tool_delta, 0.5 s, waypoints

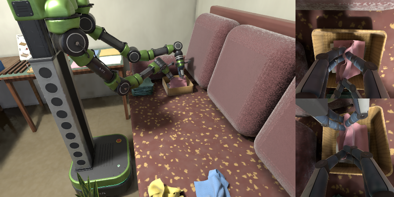R 160 646 1289, 52 81 27, 19 20 -96, 0, tips 0 -5 146, 12 4 148, -12 8 146. L 246 653 1301, 16 98 7, 8 6 -100, 0, tips 0 9 145, 12 -4 146, -12 -5 147. Base. Camera 1454, -3 55 84, 100 5 0

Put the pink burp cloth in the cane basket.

R475487534497495499500t500513494i500487494m500492497 L491481536503497500500t500474485i500521488m500521488 B500500500
